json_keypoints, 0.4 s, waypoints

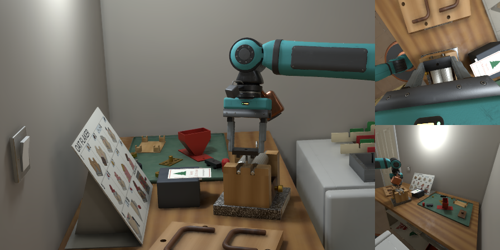R 492 -84 177, 7 25 -96, 96 -28 0, 64. Base. Camera 557 1390 616, 5 -97 -25, -100 -4 -5
{"arm": {"points": [483.4, -114.0, 292.4, 451.4, -71.9, 176.7, 532.1, -95.2, 176.4]}, "base": [0.0, 0.0, 0.000]}

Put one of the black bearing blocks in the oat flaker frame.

{"arm": {"points": [483.3, -114.3, 279.2, 456.6, -74.0, 163.5, 526.4, -93.6, 163.3]}, "base": [0.1, 0.0, 0.000]}
